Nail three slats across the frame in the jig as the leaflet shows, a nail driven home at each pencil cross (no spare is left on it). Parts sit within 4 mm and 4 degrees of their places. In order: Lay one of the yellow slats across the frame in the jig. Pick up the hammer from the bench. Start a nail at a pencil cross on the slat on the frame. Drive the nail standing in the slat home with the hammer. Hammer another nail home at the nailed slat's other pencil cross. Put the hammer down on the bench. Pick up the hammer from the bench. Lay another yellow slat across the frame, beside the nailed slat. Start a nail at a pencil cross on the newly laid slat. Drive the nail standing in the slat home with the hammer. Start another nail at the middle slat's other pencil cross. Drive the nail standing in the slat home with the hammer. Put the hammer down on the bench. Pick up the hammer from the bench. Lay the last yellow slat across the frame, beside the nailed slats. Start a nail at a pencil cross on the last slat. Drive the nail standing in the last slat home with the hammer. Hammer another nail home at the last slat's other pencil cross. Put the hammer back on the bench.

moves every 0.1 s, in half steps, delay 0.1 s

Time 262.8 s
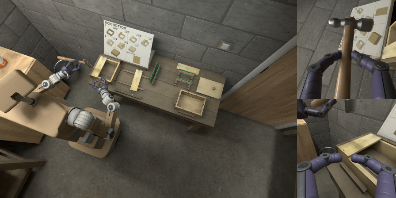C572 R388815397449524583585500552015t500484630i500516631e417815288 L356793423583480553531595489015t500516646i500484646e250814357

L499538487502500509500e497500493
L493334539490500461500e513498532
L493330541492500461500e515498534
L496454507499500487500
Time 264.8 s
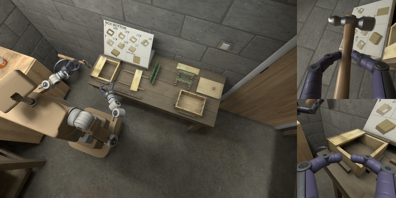C572 R407814387456522587589500545015t500484630i500515631e424810275 L356791423582478553532594489015t500516646i500484646e250814357

R595496452504514501500e510478457
R595496452504514501500
R593494454504514501500
R595494454504514501500
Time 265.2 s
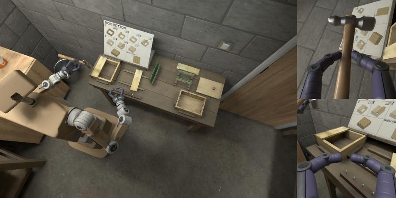C572 R428814377465519592593500536014t500484630i500515631e427804265 L356791424582478553532594489015t500516646i500484646e251815357

R592496455504514501500
R595496454504514501500
R595496454504514501500
R592500455504514501500
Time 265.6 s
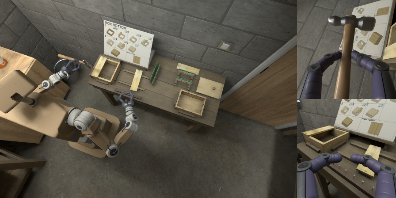C572 R450813368474517595597500526014t500484630i500515631e431799259 L356791424582478553532594489015t500516646i500484646e251815357

R575520466504512501500
R557544476502510500500
R530560493
R507568506
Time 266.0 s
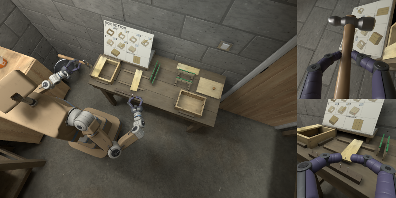C572 R467818360482514597598500518014t500484630i500515631e435795259 L356791424582478553532594489015t500516646i500484646e251815357

R497572512
R495566511
R495540505
R496512499
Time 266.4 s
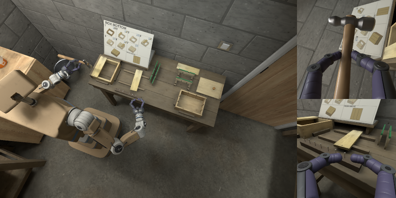C572 R468834362483514598599500517014t500484630i500515631e438798265 L356791424582478553532594489015t500516646i500484646e250815357

hold
hold
hold
hold
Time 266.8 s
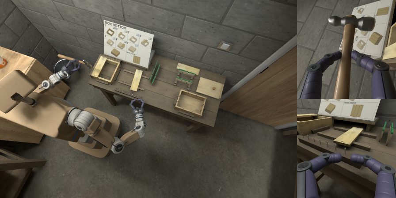C572 R468836362483514598599500517014t500484630i500515631e438798266 L356791424582478553532594489015t500516646i500484646e250815357

hold
R496496501
hold
hold
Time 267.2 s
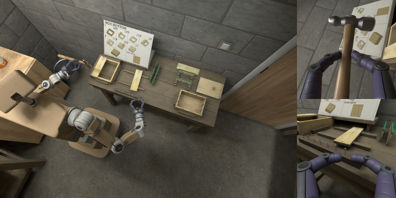C572 R468836362483514598599500517014t500484630i500515631e438798266 L356791424582478553532594489015t500516646i500484646e250815357

hold
R495502511
R491508523
R490510526
R493508523
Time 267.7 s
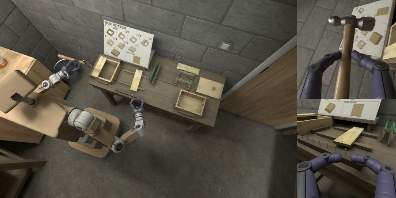C572 R467837365483514598599500517014t500484630i500515631e438799268 L356791424582478553532594489015t500516646i500484646e250815357

R494504517
R494502515
R494500515
R494500515
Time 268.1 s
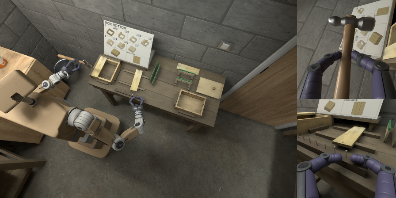C572 R466839369483514598599500517014t500484630i500515631e438801271 L356791424582478553532594489015t500516646i500484646e250815357

R496500509
hold
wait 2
Rt500505500i500495500
hold
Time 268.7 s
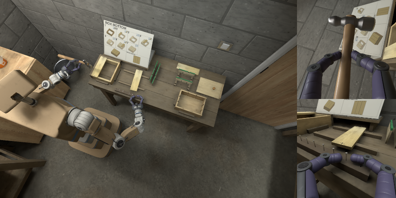C572 R466839372483514598599500517014t500484630i500515631e438801273 L356791424582478553532594489015t500516646i500484646e250815357

Ri500495500
Rt500504500i500495500
Ri500495500
Rt500504500i500495500
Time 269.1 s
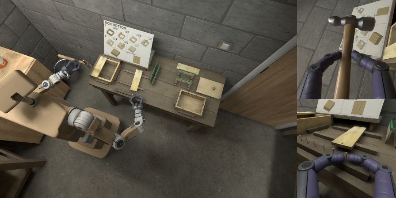C572 R466839372483514598599500517004t500489630i500510631e438801273 L356791424582478553532594489015t500516646i500484646e250815357

Rt500504500i500496500
Rt500502500i500499500
Rt500501498i500496497
Ri500494496
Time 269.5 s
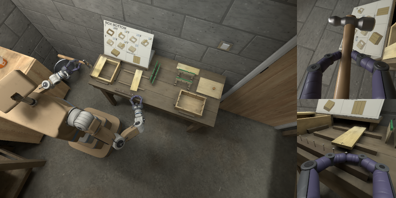C572 R466839372483514598599500517000t500493631i500506631e438801272 L356791424582478553532594489015t500516646i500484646e250815357

Rt500503498i500493496
Ri500495498
Rt500503499
hold
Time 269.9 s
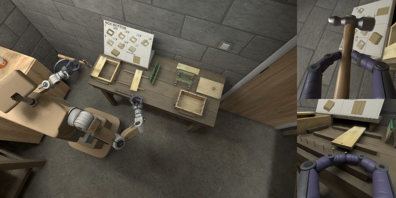C572 R466839372483514598599500517000t500493630i500505630e438801272 L356791424582478553532594489015t500516646i500484646e250815357

hold
R498480502
R495464503
R482452514
R468446532
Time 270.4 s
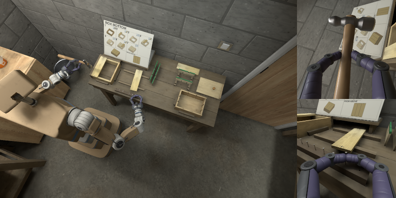C572 R466836372483514598599500517000t500493630i500505631e437801271 L356791424582478553532594489015t500516646i500484646e250815357

R456440549
R444436563
R439442570
R436452572502498500500
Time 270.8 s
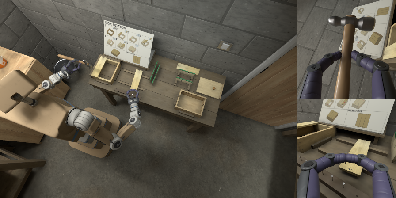C572 R457824382483515597599500517000t500493630i500505631e432805273 L356791424582478553532594489015t500516646i500484646e250815357

R434470573504492501500
R434488575504490501500
R434496575502488500500
R434498573502488500500
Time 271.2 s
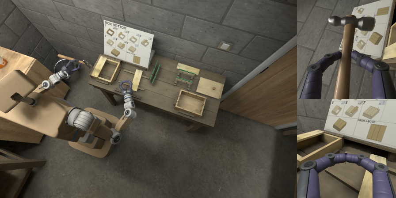C572 R443818399479513597598501521000t500493630i500505631e430810284 L356791424582478553532594489015t500516646i500484646e251815357

R436498574502488500500
R436498574502490500500
R434498573502490500500
R434498573502488500500
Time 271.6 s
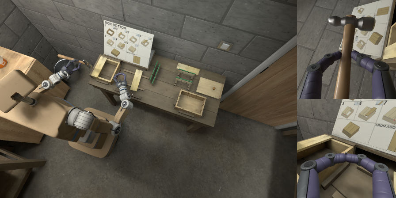C572 R429818416471511595596501530000t500493630i500505631e428812299 L356791424582478553532594489015t500516646i500484646e251815357

R436498576502488500500
R436498576502490500500
R436498574502490500500
R434498573502490500500
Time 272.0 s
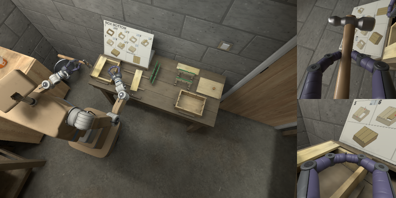C572 R415818433462509592593501538000t500493630i500505631e425811315 L356791424582478553532594489015t500516646i500484646e250815357

R436498574500490500500
R436498574500490498500 Lt500471484i500537478
R436498572502490498500
R441498569502490500500
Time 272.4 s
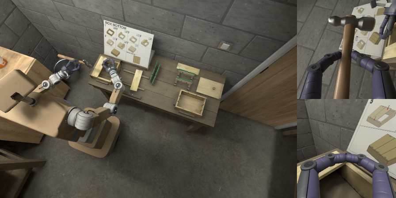C572 R400819449455508589589500545000t500493630i500505631e421805333 L355791424582478553532594489015t500516646i500484646e250815357

R464498541
R490498510498498500500
hold
hold
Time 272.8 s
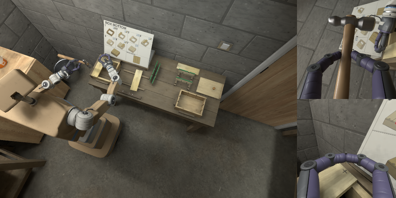C572 R392819459450507587587500550000t500493630i500505631e418796346 L355791424582478553532594489015t500516645i500484646e250815357

hold
hold
hold
hold
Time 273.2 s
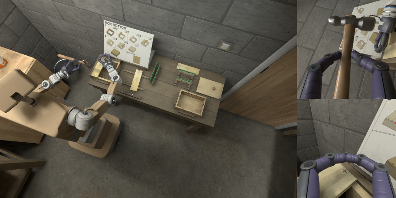C572 R392819459450507587587500550000t500493630i500505631e418796346 L355791424582478553532594489015t500516645i500484646e250815357

R501496494
hold
hold
hold
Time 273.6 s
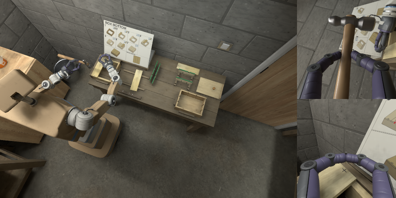C572 R392819459451507587587500550000t500493630i500505631e419796345 L355791424582478553532594489015t500516645i500484646e250815357

R499504496 L500456500
R497512495 L506420508e510492539
R497516495 L523430534502498502500e530492556
R499516496 L538464558505494505500e552494559
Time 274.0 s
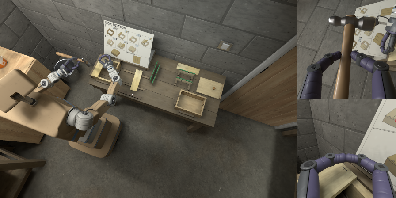C572 R392821459450507587587500550000t500493630i500505631e418795346 L356783425582478553532594489015t500516645i500484646e251814361

R501514496 L549484573507492506500
R500504498 L550492575505492505500
R499502496 L550494577505492507500
R497504495 L550496577506492508500
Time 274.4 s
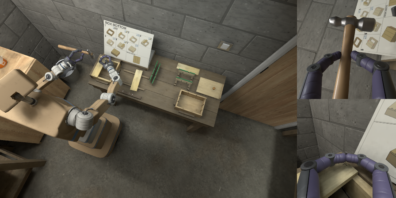C572 R392824459451507587587500550000t500493630i500505631e418794348 L367778442580480557528596495015t500516645i500484646e267811376

R497506495 L550496579506490508500
R497508495 L547496572505492507500
L529496544
L509496514500498500500
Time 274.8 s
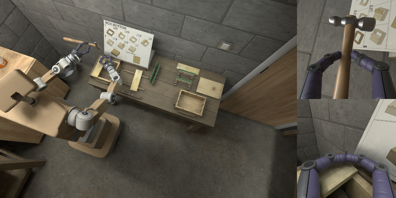C572 R392825459451507587587500550000t500493630i500505631e418793349 L376778457578482560523597500015t500516645i500484646e277806383

hold
hold
hold
hold
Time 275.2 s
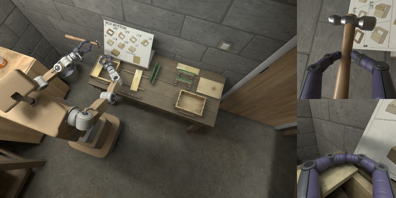C572 R392825459451507587587500550000t500493630i500505631e418793349 L378778459577482561522598500015t500516645i500484646e278805384

L500496500
R495498493 L500496502501500496500
hold
hold
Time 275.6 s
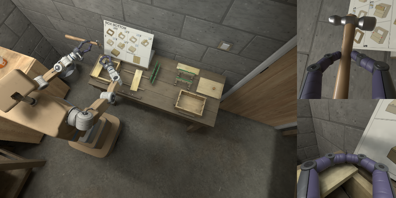C572 R392825459451507587587500550000t500493630i500505631e418793349 L378779459577482561523597500015t500516645i500484646e279805384

hold
L491632504507500532500
L482726506512500556500
L490554500503500513500
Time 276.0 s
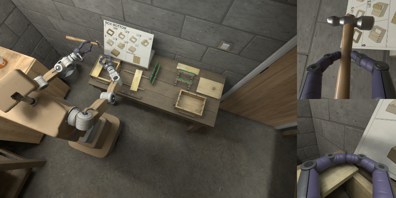C572 R392825459451507587587500550000t500493630i500505631e418793349 L378789460578487561514599503015t500516645i500484646e277805384

L512320492491500457500t500472485i500539476e524488514
L515318489491500459500e527484514
L504430493t500473486i500540475
hold
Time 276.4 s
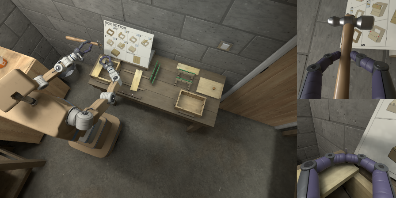C572 R392826459450507587587500550000t500493630i500505631e418793349 L378778459577482561522598501015t500515645i500483647e279804385

L496496499500500498500
L498496498
hold
L498498498500500498500
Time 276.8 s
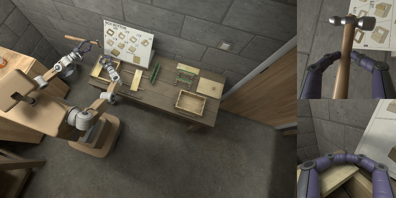C572 R392826459450507587587500550000t500493630i500505631e418793349 L378778460577482561522597501015t500515645i500483647e279804385

L493500496503500495500
L489502495506500491500
hold
L497496497
